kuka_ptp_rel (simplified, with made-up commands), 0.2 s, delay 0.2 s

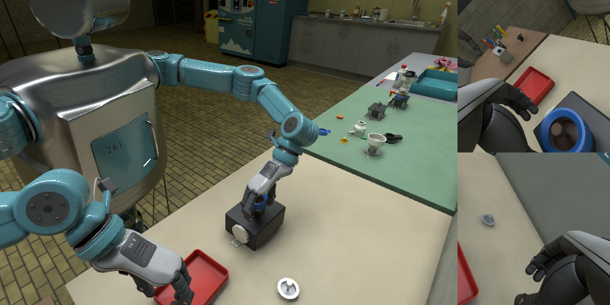R joints 90 69 -76 123 -113 68 -138, 485 -268 1031, 0 0 -100, 97 26 0, 30, tips 15 24 125, 21 69 126, 4 69 126. L joints 92 21 -91 66 122 -71 -72, 523 50 956, 0 0 -100, 34 94 0, 60, tips 10 -11 124, 21 -86 125, 4 -86 125. Torso joints 303. Base. Camera 682 -417 1450, -39 73 -55, 88 47 0

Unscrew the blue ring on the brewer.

R: PTP_REL {A1 0.03, A2 -0.05, A3 0.00, A4 0.05, A5 -0.04, A6 0.07, A7 0.08}
R: GRIP(29.8)
L: PTP_REL {A1 -0.01, A2 0.33, A3 0.08, A4 0.41, A5 -0.04, A6 -0.38, A7 -0.33}
L: GRIP(64.8)
L: SET_thumb({thumb_x 1.9, thumb_y -2.8, thumb_z 0.0})
